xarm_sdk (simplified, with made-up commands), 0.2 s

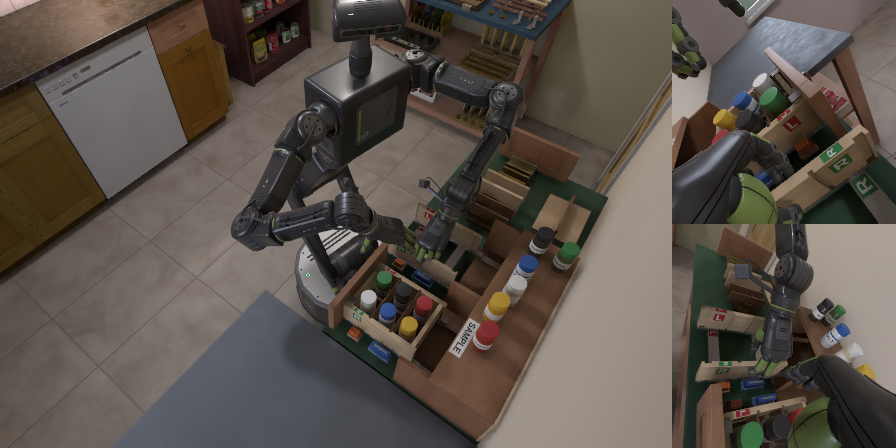R 409 -258 264, 0 1 -100, 48 88 0, 96, tips 15 -12 123, 21 106 124, 4 106 125, -13 107 122, -28 104 102. L 437 -110 119, 0 1 -100, -16 99 1, 29, tips 14 -25 125, 23 -68 125, 5 -69 126, -10 -40 66, -21 -39 60. Base. Camera 823 -783 1213, -46 40 -79, 66 75 -1
right.set_servo_cartesian([408.6, -258.5, 263.6, 179.8, -0.3, 151.5])
right.set_gripper_position(850)
right.move_thumb(14.9, -12.1, 123.1)
right.move_index(21.1, 105.7, 124.2)
right.move_middle(3.9, 106.3, 125.3)
right.move_ring(-12.5, 106.7, 121.6)
right.move_little(-28.2, 104.4, 102.2)
left.set_servo_cartesian([437.5, -110.2, 118.7, 179.3, 0.2, -171.1])
left.set_gripper_position(257)
left.move_thumb(14.2, -24.7, 124.5)
left.move_index(23.3, -68.5, 125.4)
left.move_middle(5.4, -69.0, 125.6)
left.move_ring(-9.8, -40.1, 66.1)
left.move_little(-21.5, -39.1, 59.6)
base.move(0.0, 0.0, 0.0)

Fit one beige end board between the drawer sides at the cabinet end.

right.set_servo_cartesian([408.4, -258.5, 264.0, 179.9, -0.3, 151.5])
left.set_servo_cartesian([436.4, -89.7, 143.6, 179.2, 0.1, -171.1])
left.set_gripper_position(267)
left.move_thumb(15.0, -24.2, 124.8)
left.move_index(24.1, -69.2, 125.4)
left.move_middle(5.9, -69.7, 125.6)
left.move_ring(-9.8, -40.2, 65.8)
left.move_little(-21.3, -39.1, 59.7)
